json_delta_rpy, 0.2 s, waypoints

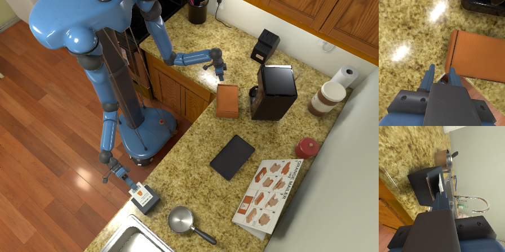R 519 -515 114, 93 -10 -34, 34 -4 94, 0. L 489 395 126, 24 16 -96, 54 -84 0, 36. Base. Camera 916 -580 1458, -25 36 -90, 80 60 2

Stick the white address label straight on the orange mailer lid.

{"right": {"position": {"x": -4.0, "y": 0.3, "z": 32.5}, "rotation": {"roll": 0.0, "pitch": -0.1, "yaw": 0.0}}, "left": {"position": {"x": -0.6, "y": 0.5, "z": 0.2}, "rotation": {"roll": 0.0, "pitch": -0.1, "yaw": 0.0}}, "base": {"forward": -0.2, "left": 0.0, "turn_left": 0.0}}
